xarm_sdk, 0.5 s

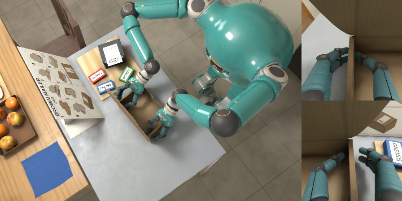R 618 -131 821, 83 4 -55, 8 -100 4, 34, tips 0 -26 145, 12 25 147, -12 24 147. L 590 95 822, 78 16 -60, 13 -99 -11, 10, tips 0 15 144, 12 -13 146, -12 -11 144. Base. Camera 671 386 2018, -13 -34 -93, -83 55 -8
right.set_servo_cartesian([618.1, -130.7, 821.3, 175.4, -56.6, 8.5])
right.set_gripper_position(229)
right.move_thumb(0.0, -26.2, 144.6)
right.move_index(11.5, 25.4, 146.7)
right.move_middle(-11.5, 24.3, 146.5)
left.set_servo_cartesian([589.7, 95.0, 822.2, -170.1, -52.2, -0.6])
left.set_gripper_position(65)
left.move_thumb(0.0, 14.5, 143.7)
left.move_index(11.5, -13.0, 145.5)
left.move_middle(-11.5, -11.4, 144.4)
base.move(0.0, 0.0, 0.0)

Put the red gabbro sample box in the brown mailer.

right.set_servo_cartesian([599.1, -136.0, 904.6, 175.5, -56.5, 8.5])
right.set_gripper_position(387)
right.move_thumb(0.0, -40.5, 145.6)
right.move_index(11.5, 39.4, 146.7)
right.move_middle(-11.5, 39.8, 146.5)
left.set_servo_cartesian([568.7, 94.6, 905.3, -174.0, -51.2, 4.4])
left.set_gripper_position(225)
left.move_thumb(0.0, 25.5, 144.7)
left.move_index(11.5, -24.9, 146.5)
left.move_middle(-11.5, -25.1, 146.3)
base.move(-0.2, 0.1, 0.0)
